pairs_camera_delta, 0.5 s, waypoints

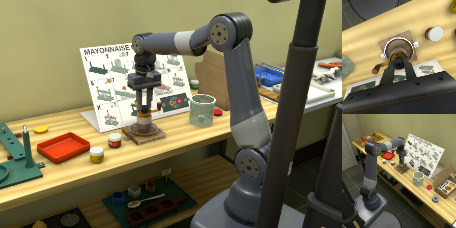R -96 -30 1273, -4 91 41, -85 19 -50, 26. Camera 625, 5 -91 -42

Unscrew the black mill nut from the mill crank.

position x=+1 y=+0 z=+0 rotation rx=+0.0 ry=+0.5 rz=+0.2 grip=+11
